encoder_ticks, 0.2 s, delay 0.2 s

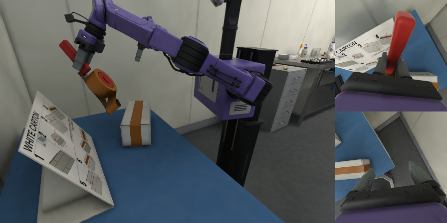R joints 122 80 97 113 -30 -137 -89, 437 -379 322, 34 -3 -94, -9 -100 0, 94. L joints 116 7 91 47 -60 -106 -129, 683 58 356, 50 -1 -86, -33 -92 -19, 26. Torso joints 648. Base. Camera 531 757 473, -23 -88 -42, -97 25 1
3432,2961,3157,3331,1702,485,1030,94,3368,2125,3086,2581,1366,844,582,26,648,0,0,2048

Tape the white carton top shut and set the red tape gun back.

3432,2961,3157,3332,1703,485,1031,94,3369,2124,3087,2577,1371,838,582,0,649,0,0,2048
